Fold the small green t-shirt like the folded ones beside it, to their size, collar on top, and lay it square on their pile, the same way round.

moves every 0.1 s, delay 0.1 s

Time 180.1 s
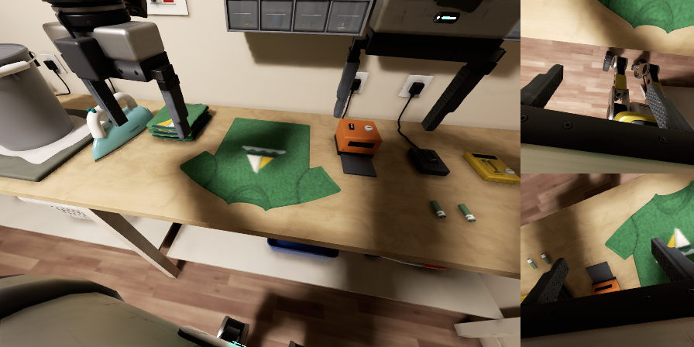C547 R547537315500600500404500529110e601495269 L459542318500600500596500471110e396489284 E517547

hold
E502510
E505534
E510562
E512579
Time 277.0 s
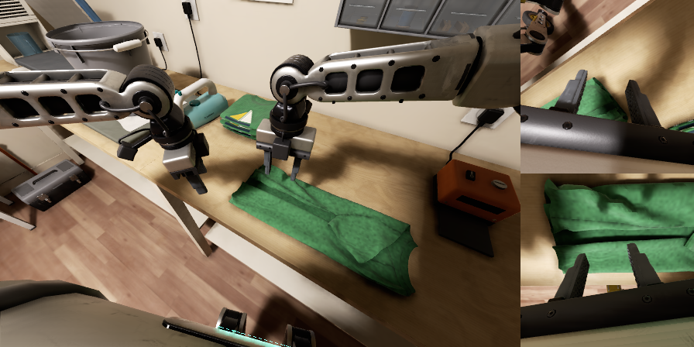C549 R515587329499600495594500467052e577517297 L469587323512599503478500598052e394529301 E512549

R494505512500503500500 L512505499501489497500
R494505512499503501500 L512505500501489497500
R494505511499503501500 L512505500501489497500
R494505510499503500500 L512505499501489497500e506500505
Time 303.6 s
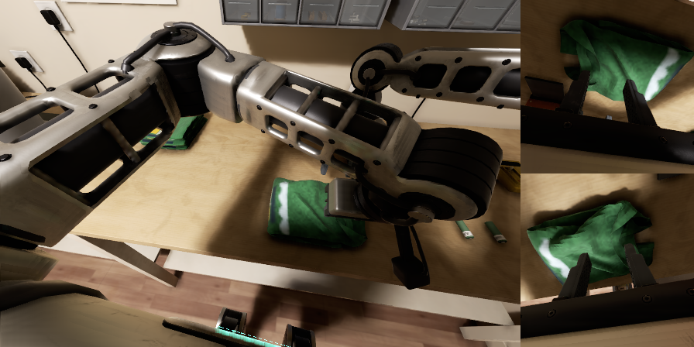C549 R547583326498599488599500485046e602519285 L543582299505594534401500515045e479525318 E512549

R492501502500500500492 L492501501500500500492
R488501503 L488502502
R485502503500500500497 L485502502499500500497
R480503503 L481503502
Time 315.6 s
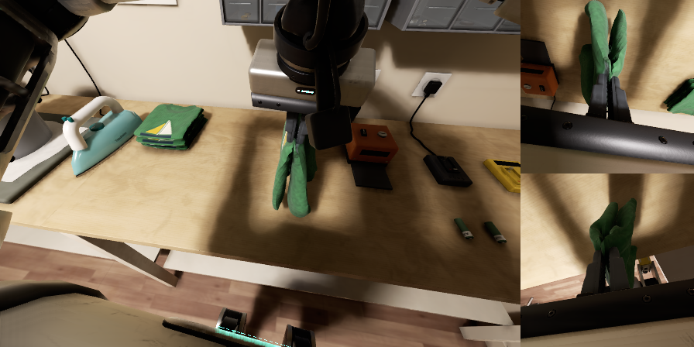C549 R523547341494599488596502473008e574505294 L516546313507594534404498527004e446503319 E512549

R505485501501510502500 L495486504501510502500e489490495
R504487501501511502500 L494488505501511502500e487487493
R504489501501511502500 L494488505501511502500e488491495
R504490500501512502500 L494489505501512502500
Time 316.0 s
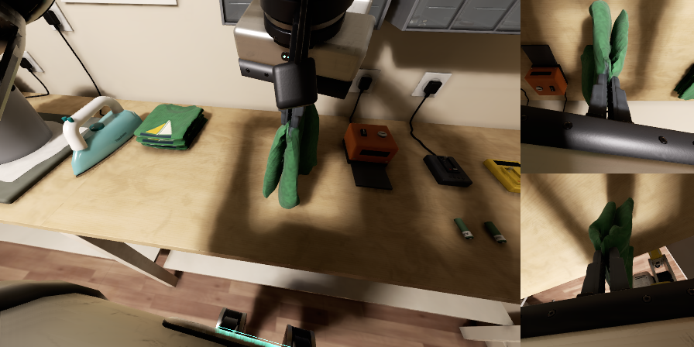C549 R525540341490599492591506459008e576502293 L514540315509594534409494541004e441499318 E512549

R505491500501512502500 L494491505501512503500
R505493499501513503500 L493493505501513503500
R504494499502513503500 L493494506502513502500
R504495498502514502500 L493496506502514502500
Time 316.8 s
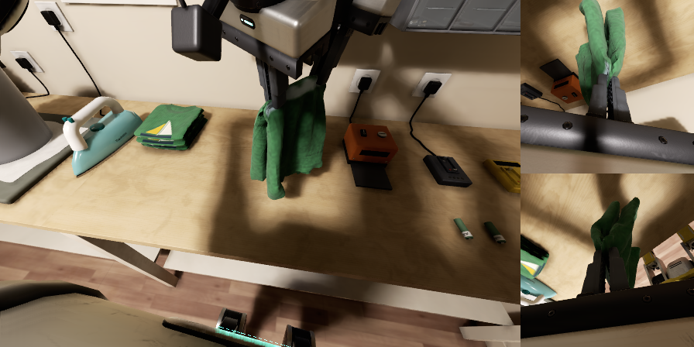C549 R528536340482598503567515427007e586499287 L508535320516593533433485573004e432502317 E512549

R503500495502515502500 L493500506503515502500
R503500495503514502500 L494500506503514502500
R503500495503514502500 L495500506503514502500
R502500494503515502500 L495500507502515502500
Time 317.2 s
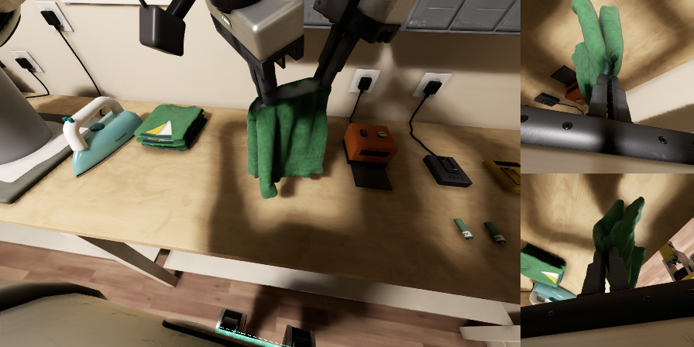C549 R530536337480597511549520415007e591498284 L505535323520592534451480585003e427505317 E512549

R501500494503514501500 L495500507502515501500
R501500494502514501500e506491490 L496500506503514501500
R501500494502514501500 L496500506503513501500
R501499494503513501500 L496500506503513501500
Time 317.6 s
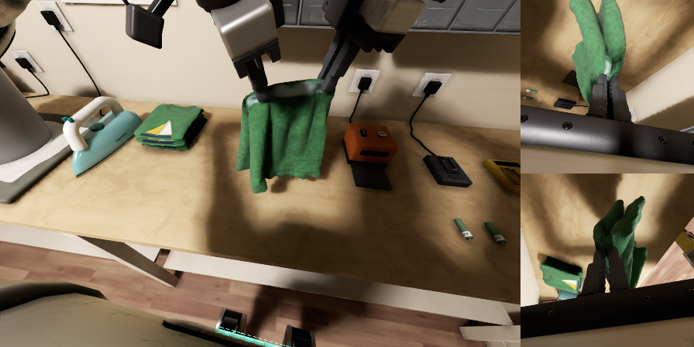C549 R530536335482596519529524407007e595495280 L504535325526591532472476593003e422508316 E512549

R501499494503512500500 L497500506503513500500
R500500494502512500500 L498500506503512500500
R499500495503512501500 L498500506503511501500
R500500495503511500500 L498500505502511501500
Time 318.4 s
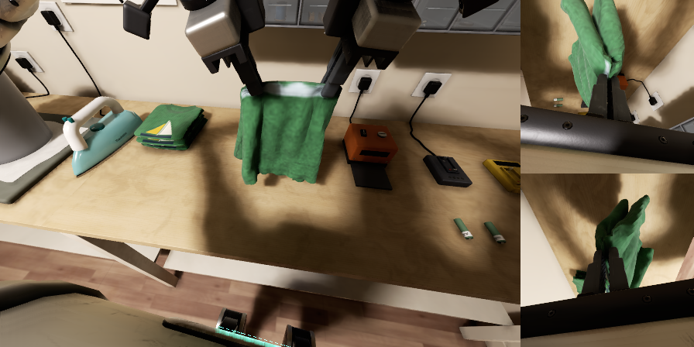C549 R530536330490594532497532405007e597489274 L502535330535589528504468595003e416514315 E512549

R500500497501506500500 L499500503502506500500
R500500498501505500500 L499500503501505500500
R499499498501504500500 L500500502500504500500
R499499499501503500500 L500500501500503500500
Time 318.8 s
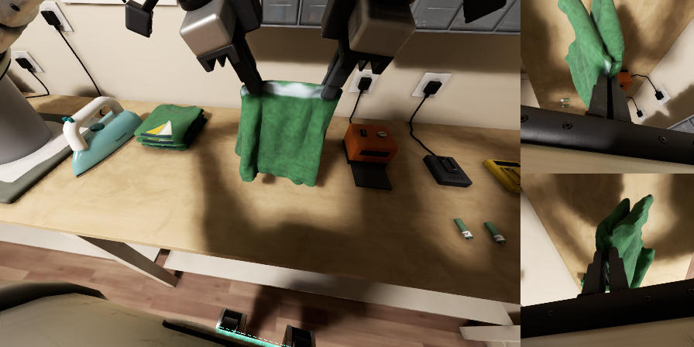C549 R530536329492594535488534407007e596488273 L501535332538589527512466593003e415516315 E512549

R500500499500502500500 L500500501501502500500
hold
L500500500500501500500
hold
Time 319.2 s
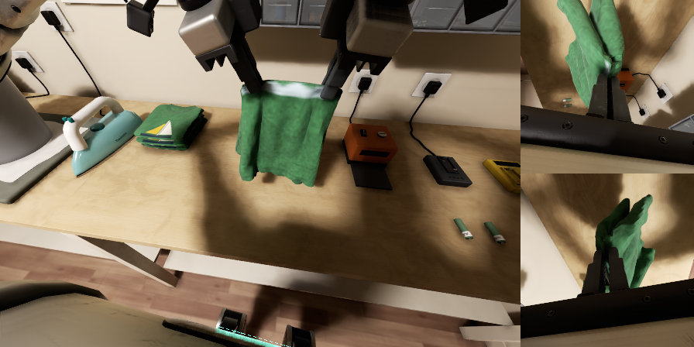C549 R530536329493593535486534407007e596487273 L502535332538588527514466593003e414516315 E512549

hold
hold
hold
hold
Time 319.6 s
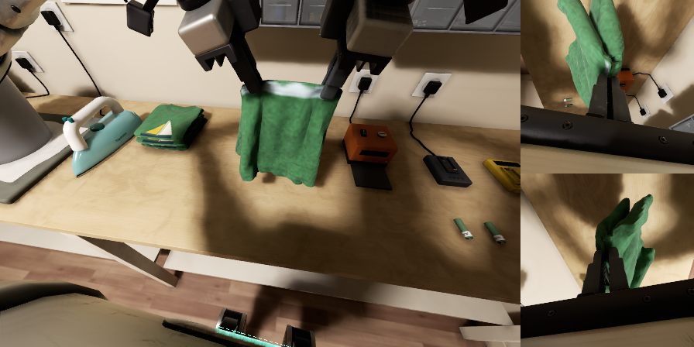C549 R530536329493593535486534407007e596487273 L501535332539588526514466593003e414516315 E512549

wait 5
B499500504
B498500515
B496500528
R498500500 L498500500 B495500541
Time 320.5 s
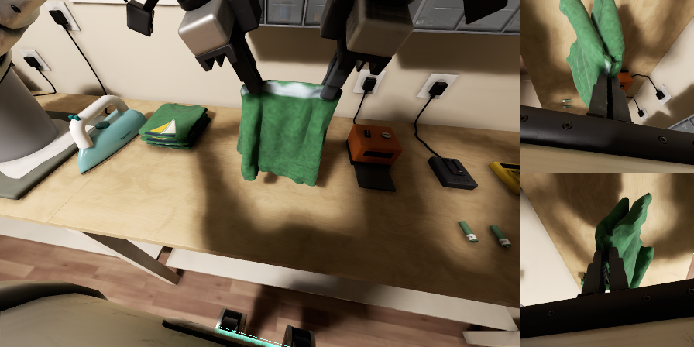C549 R530536329493593535486534407007e596487272 L501535332538588526514466593003e415516316 E512549

B493500552
B492499561
L499499499 B491499567
L499499499500499500500 B490499572
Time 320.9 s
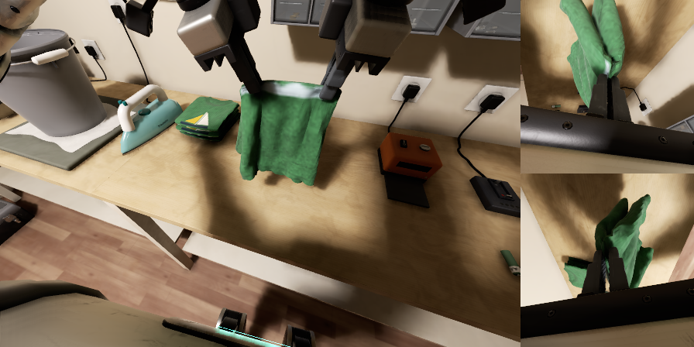C549 R530536329493594535486534407007e595487273 L501535332539588526514466593003e414516315 E512549

R499499500 B490500574
B490500574
B490499571
B491499566
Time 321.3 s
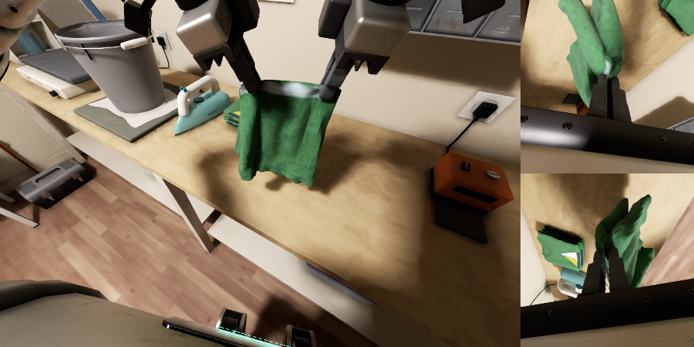C549 R529536329493594535486534407007e595487273 L501535332539588527514466593003e414516315 E512549

B492499559
R501500500 B493500549
L501500500 B495500538
B497500525
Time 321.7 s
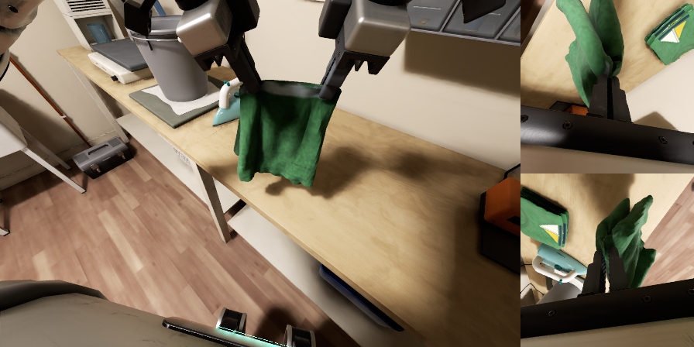C549 R529536329493594535486534407007e595487273 L501535332539588527514466593003e414516315 E512549

B499500512
R502501500 L502501501 B500500506
B500500510
L500500500 B500500519
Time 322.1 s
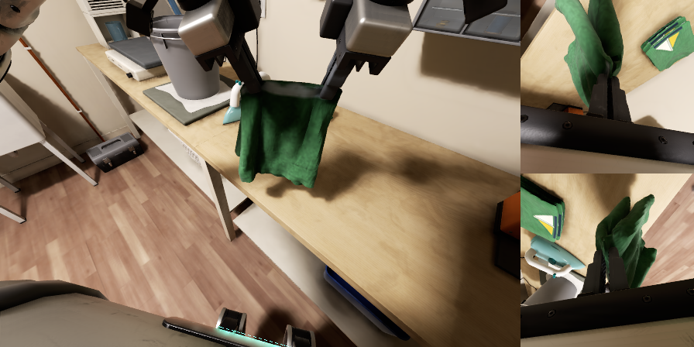C549 R530536329493593535486534407007e595487273 L502535332538588527514466593003e414516315 E512549

B500500530
B500500539
R499500500 L499500500 B500500547
R499499500 B500500554
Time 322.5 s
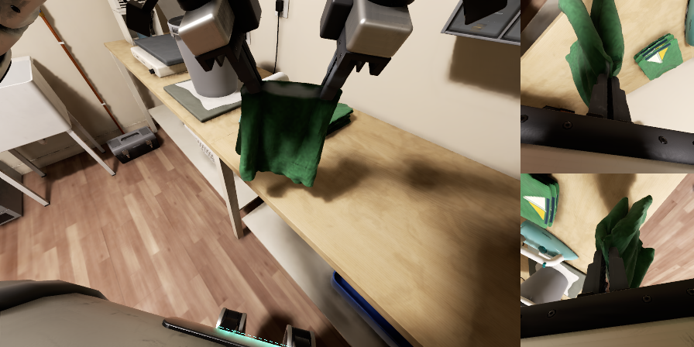C549 R530536329493593535486534407007e596487271 L501535332538588527514466593003e416516316 E512549

L499500500 B500500561
R499500500 B500500567
B500500572
B500500576
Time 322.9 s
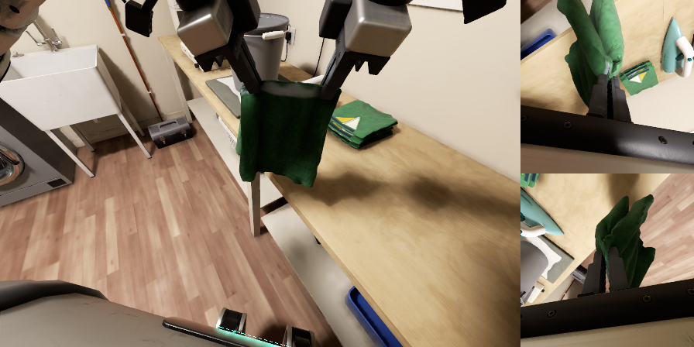C549 R529536329493594535486534407007e596487270 L501535332538588527514466593003e416516317 E512549

L499500500 B500500578
B500500579
B500500580
B500500579
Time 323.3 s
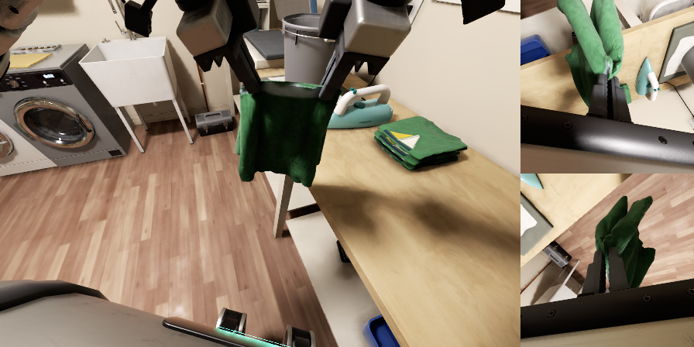C549 R529536329493594535486534407007e597487270 L501535332538588527514466593003e417516317 E512549

B500500577
B500500574
B500500570
B500500564
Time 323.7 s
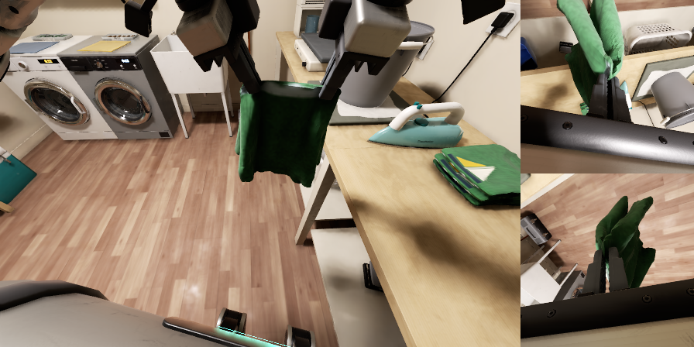C549 R529536329493594535486534407006e596487270 L501535332539588527514466593003e416516317 E512549

B500500558
L501499500 B500500551
B500500543
B500500535
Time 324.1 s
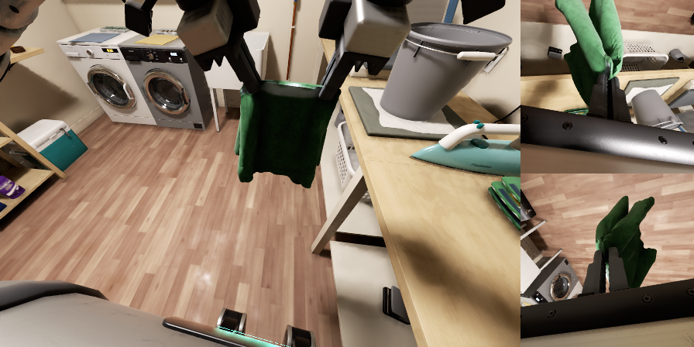C549 R529536329493594535486534407006e596487271 L501535332539588527514466593003e416516316 E512549

R501500500 B500500526
B500500516
R502500500 L501500500 B500500507
B505500501
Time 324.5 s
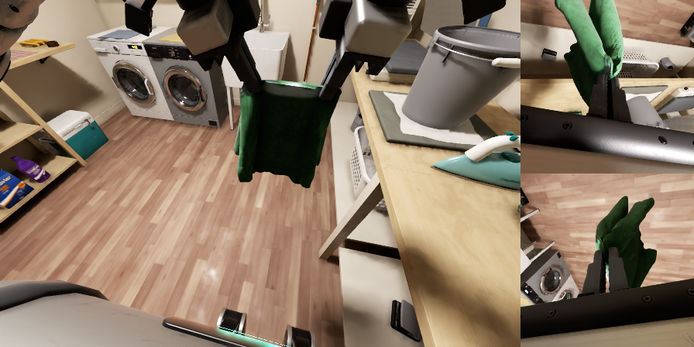C549 R530536329493593535486534407006e595487273 L501535332539588527514466593003e414516315 E512549

B515500499
B528500499
B539500500
R500501502 B548500500
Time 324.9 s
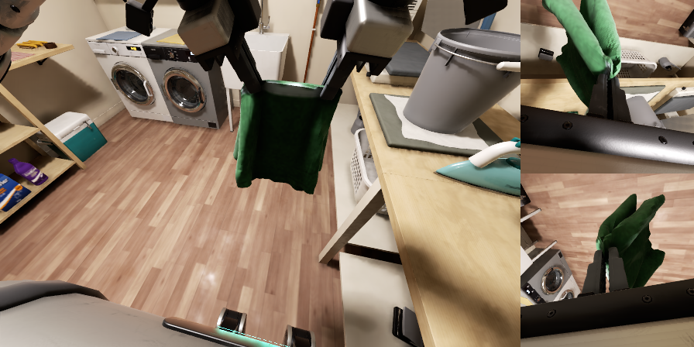C549 R530536329493593535486534407006e595487271 L501535332538588527514466593003e414516313 E512549

B555500499
B561500499
B564500499
B565500500
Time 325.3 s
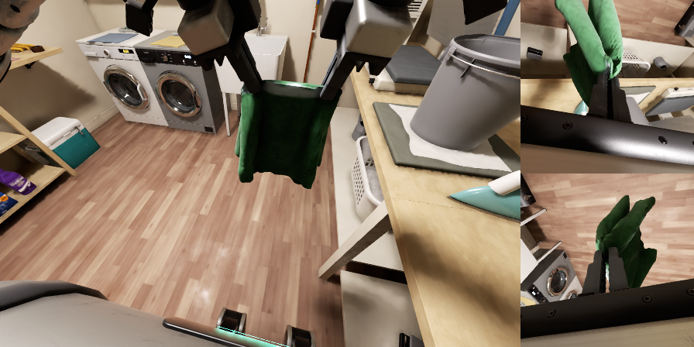C549 R530536329493593535486534407006e595487273 L501535332538588527514466593003e414516315 E512549

B563500500
L500500499 B559500499
B553500499
R500499499 B546500499
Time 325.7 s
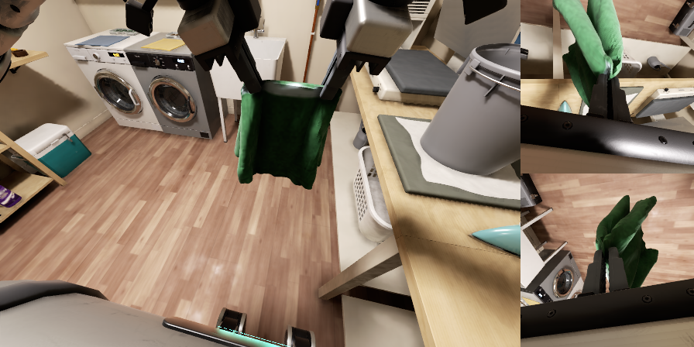C549 R530536329493594535486534407006e595487270 L501535332538588527514466593003e414516312 E512549

B536500500
B526500500
B514500500
B504500498
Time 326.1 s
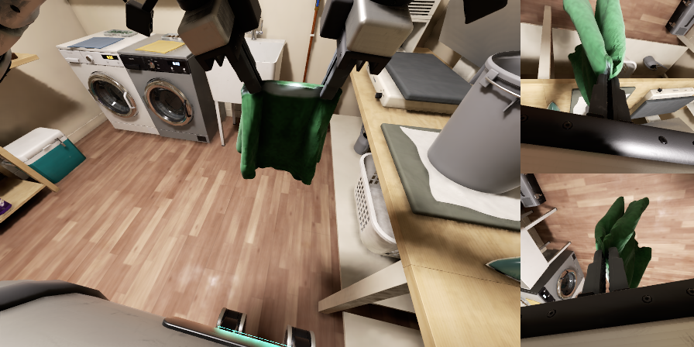C549 R530536329493594535486533407006e595487272 L501535332538588526514466593003e414516314 E512549

B500500494
B500500488
B502500481
B503500473
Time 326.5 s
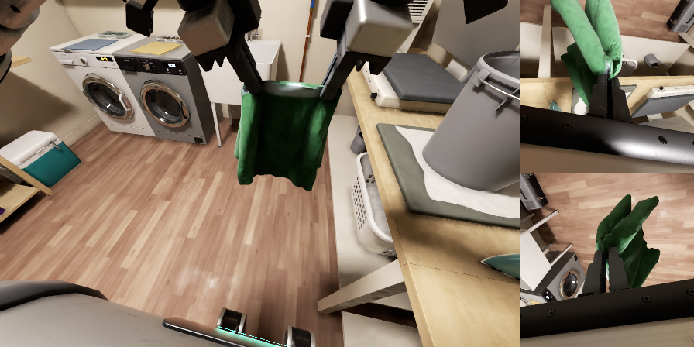C549 R530536329493593535486534407006e595487274 L501535332538588527514466593003e414516314 E512549

R501500500 L501500500 B503500466
L501500500500501500500 B504500460
B504500455
B505500449
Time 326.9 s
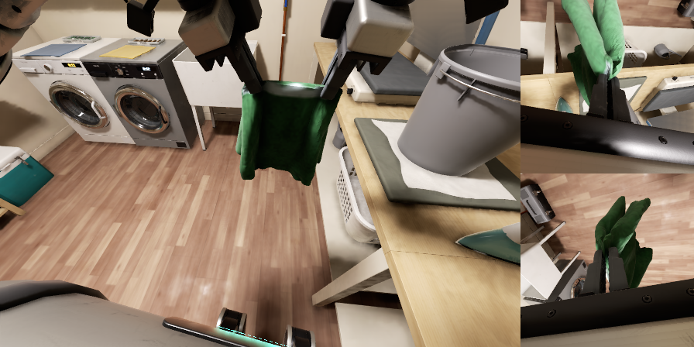C549 R530536329493593535486534407006e595487274 L502535332539588526514466593003e413516313 E512549

B505500443
R501500499 L501499499 B505500438
B505499434
B506499430
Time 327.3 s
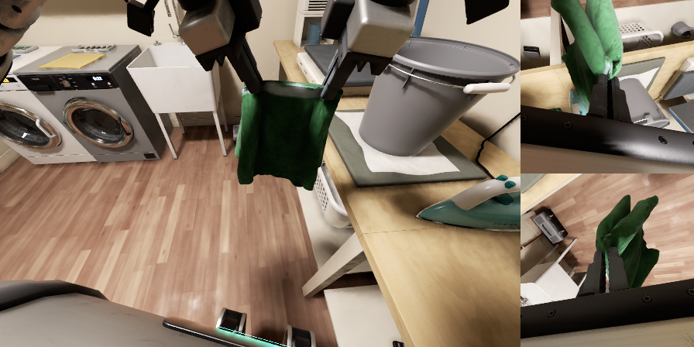C549 R530536329493593535486534407006e595487275 L502535332539588526514466593003e412516312 E512549

B507500426
B507500423
L500500500 B507499421
L501500500 B507499419
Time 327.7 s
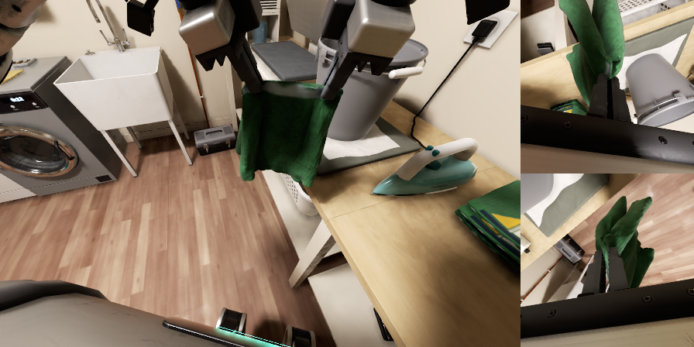C549 R530536329493593535486534407006e594487275 L502535332539588526514466593003e412516312 E512549

B507500418
B507500417
B507499417
B507499417
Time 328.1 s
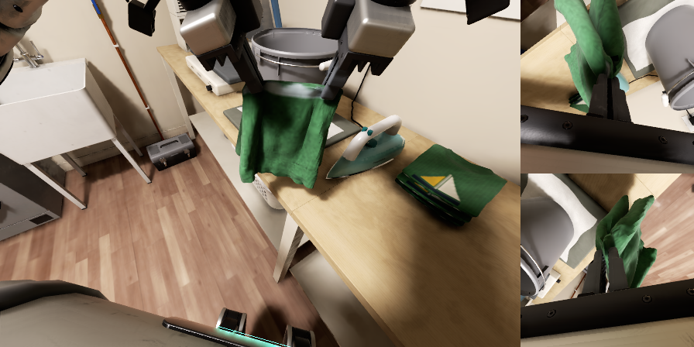C549 R530536329493593535486534407006e594487275 L502535332539588526514466593003e412516312 E512549

R501500500500501500500 B507499418
B507500420
B507500423
B506500425
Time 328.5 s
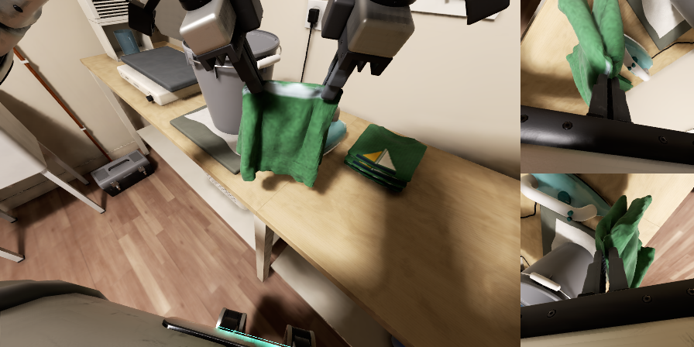C549 R530536329493593535485534407006e596487273 L502535332539588526514466593003e415516315 E512549

B506499428
B506499432
R500500500500500500490 B505500437
L499500500 B505500442
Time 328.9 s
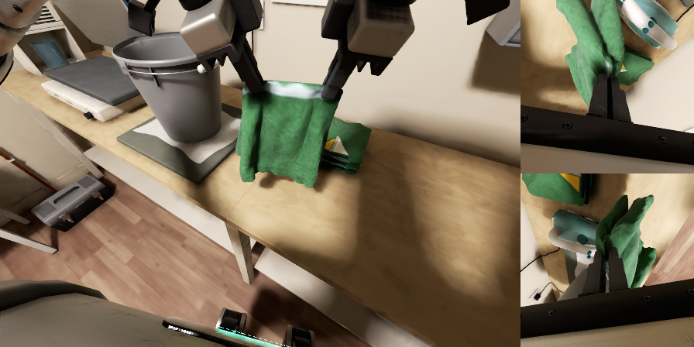C549 R530536329493593535486534407005e596487273 L502535332539588526514466593003e415516315 E512549

B505500447
B504500452
B503500458
R499499499 B503500465
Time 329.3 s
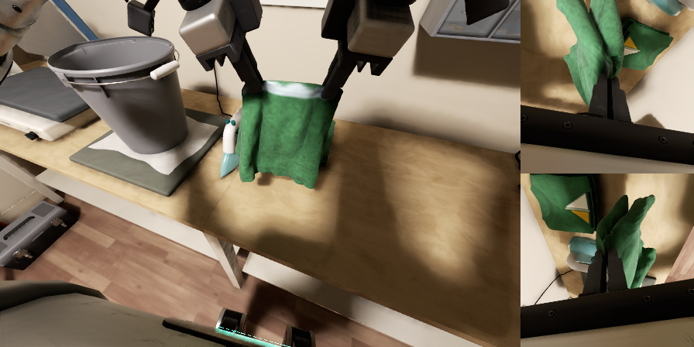C549 R530536329493593535486534407005e596487273 L502535332539588526514466593003e414516315 E512549

B503500471
R499500501 L499500500 B502500478
B501500485
R499500500 B501500492
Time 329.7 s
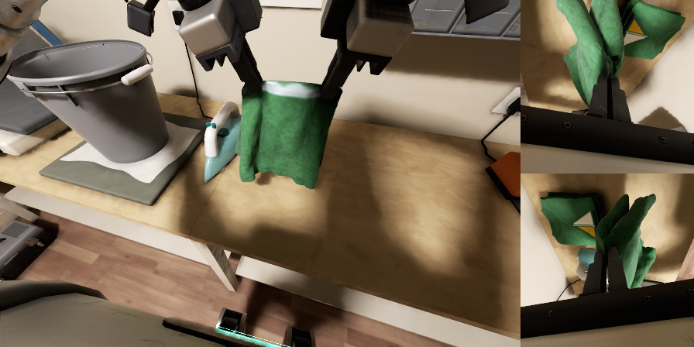C549 R530536329493593535486534407005e595487273 L502535332539588526514466593003e414516314 E512549

L499500500
hold
hold
hold
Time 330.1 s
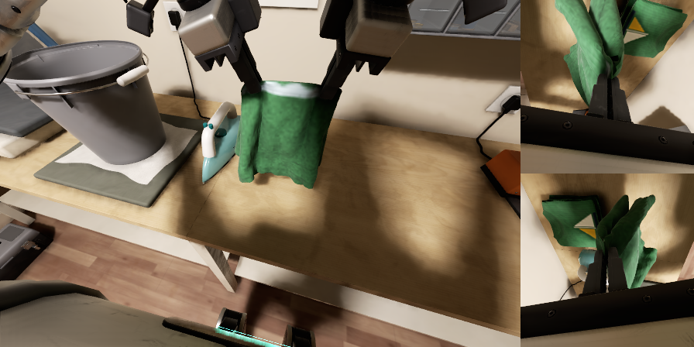C549 R530536329493593535486534407005e595487273 L501535332539588526514466593003e414516315 E512549

hold
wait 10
R501498502501500500500 L501498502501500500500
R501496505502500500500 L501497505502500500500
R501495507503501500500 L501496508502500500500
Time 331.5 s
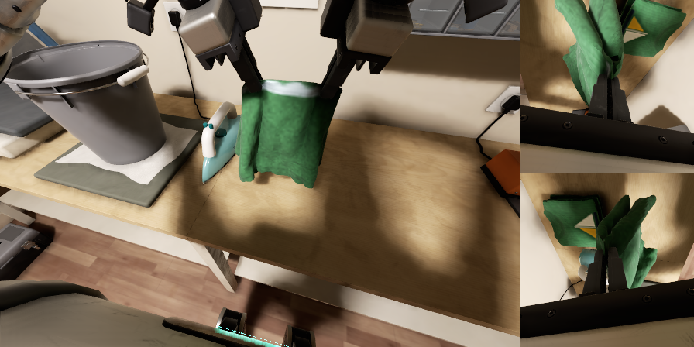C549 R530535330493593536486535407005e595487273 L502535333539588528514465593003e415516315 E512549

R502495509503501500500 L502495509502501500500
R503495511503500500500 L502495511503501500500
R503495512503500500500 L503495513504500499500
R503494514504501500500 L503494515505500499500
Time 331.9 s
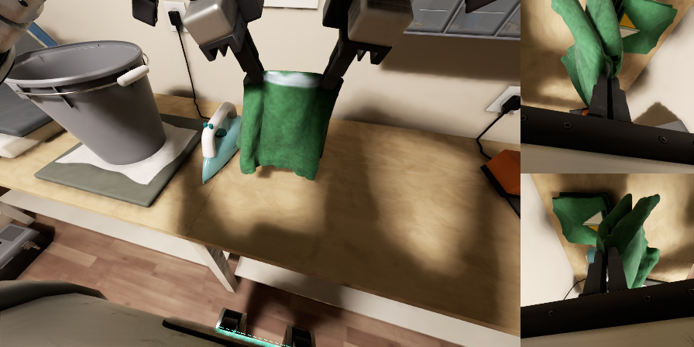C549 R531533334494592540486539409005e595487273 L503533337539587530515462591003e416516315 E512549

R503494516505501500500 L503494516505501499500
R504494518506501500500 L504494518505501499500
R505494520506500500500 L505494520506501500500
R505494522506500499500 L505494522506500500500
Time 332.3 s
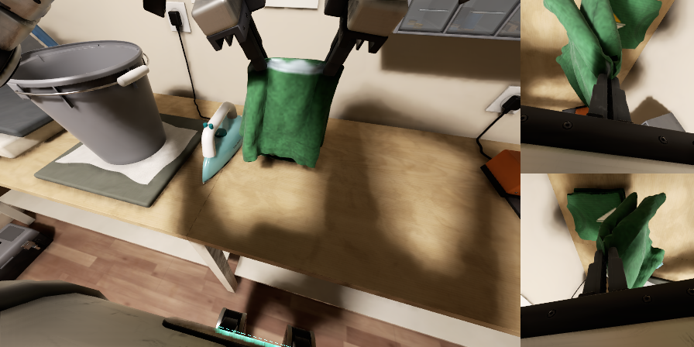C549 R533531341494588546485545412005e595487274 L504530344541584536515455588003e417515316 E512549

R505494523507501499500 L505494524507500499500
R505494523508501500500 L505494525507501499500
R505495523507501500500 L505495524507501499500
R506496524507501499500 L505496524507501499500
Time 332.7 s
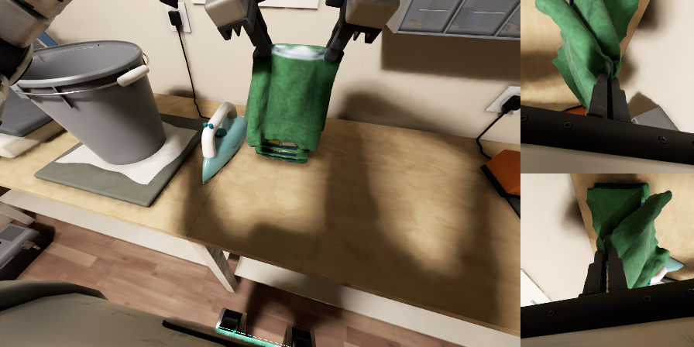C549 R535528351495583555485554417005e594488275 L507527355542580544515446583003e420515317 E512549

R505496524508500499500 L505497525508501498500
R505497524507500499500 L505497525508501498500
R506498524507501499500 L505497524507501499500
R506499524507501500500 L505499525507500499500
